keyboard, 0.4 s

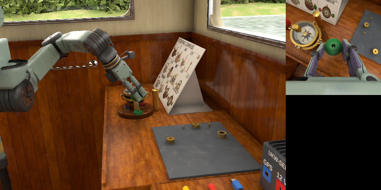R -40 318 987, 47 82 31, 55 0 -84, 50. Base. Camera 1266, -1 32 95, 100 4 0

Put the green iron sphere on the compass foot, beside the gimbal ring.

> f9 x8
